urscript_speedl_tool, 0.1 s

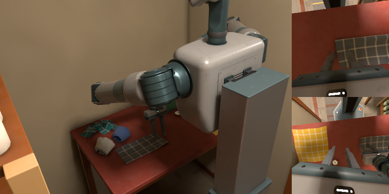R 175 770 1259, 8 99 -12, -94 3 -33, 42. L 13 949 1181, 12 96 -25, -83 -4 -56, 47. Base. Camera 980, -4 50 86, 100 7 0

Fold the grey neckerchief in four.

speedl(in_tool([0.000, 0.000, 0.000, 0.00, 0.00, 0.00]), a=5) # right
rq_move(171) # right
speedl(in_tool([-0.010, -0.009, 0.026, 0.00, 0.00, 0.00]), a=5) # left
rq_move(162) # left
set_base([0.000, 0.000, 0.00])
